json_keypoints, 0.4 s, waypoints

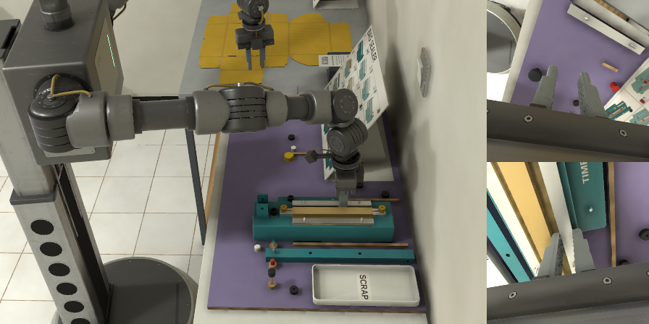R 687 -189 889, 0 0 -100, 12 99 0, 15. L 510 340 985, 0 0 -100, 99 11 0, 28. Base. Camera 428 -1270 1973, 1 76 -65, 100 -6 -6
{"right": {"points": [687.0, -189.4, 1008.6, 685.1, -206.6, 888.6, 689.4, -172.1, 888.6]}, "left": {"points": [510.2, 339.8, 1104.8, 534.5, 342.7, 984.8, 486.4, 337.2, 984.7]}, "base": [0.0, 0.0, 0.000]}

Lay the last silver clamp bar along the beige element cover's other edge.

{"right": {"points": [687.1, -188.0, 1003.8, 684.2, -212.6, 883.8, 690.5, -163.2, 883.9]}, "left": {"points": [510.4, 339.8, 1104.7, 534.7, 342.7, 984.7, 486.6, 337.2, 984.6]}}
